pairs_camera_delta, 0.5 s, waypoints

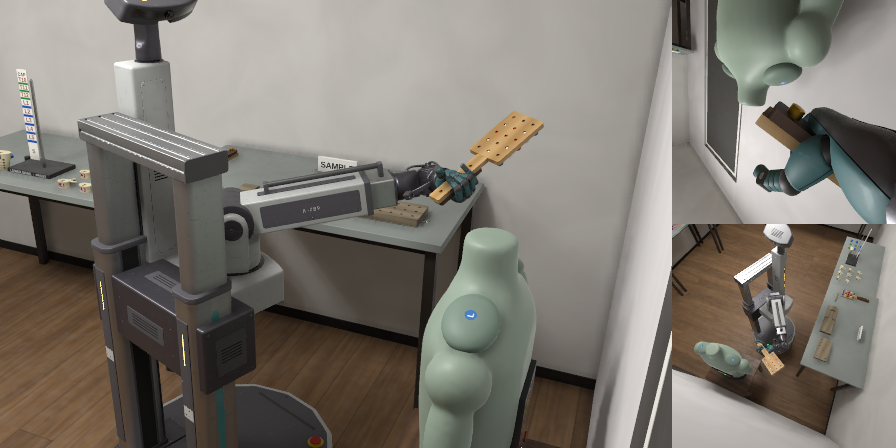R 272 -114 1620, -17 -42 -89, 62 66 -43, 0, tips 33 18 122, 19 32 74, 6 28 74, -5 30 66, -21 37 98. Base. Camera 1673, 2 -92 -40

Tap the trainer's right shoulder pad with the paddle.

position x=-48 y=-6 z=-102 rotation rx=-19.2 ry=+18.0 rz=+24.6 thumb thumb_x=-5 thumb_y=+8 thumb_z=+0 index index_x=+1 index_y=+0 index_z=+0 middle middle_x=+0 middle_y=+0 middle_z=+0 ring ring_x=+1 ring_y=+0 ring_z=-3 little little_x=+1 little_y=+1 little_z=+0 | base forward=+0 left=+0 turn_left=+0.0
